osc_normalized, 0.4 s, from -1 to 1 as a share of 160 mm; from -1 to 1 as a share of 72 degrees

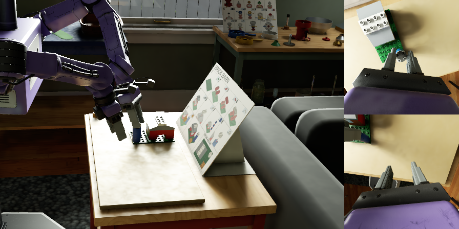R 425 -224 145, 31 14 -94, 41 -91 0, 50. L 494 -45 97, 32 -12 -94, -34 -94 0, 31. Base. Camera 444 -1608 837, 10 91 -41, 99 -8 7

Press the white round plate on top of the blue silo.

[0.000, 0.000, 0.000, 0.000, 0.000, 0.000, -0.07, 0.000, -0.001, -0.042, 0.005, 0.003, 0.000, 0.62, 0.000, 0.000, 0.000]
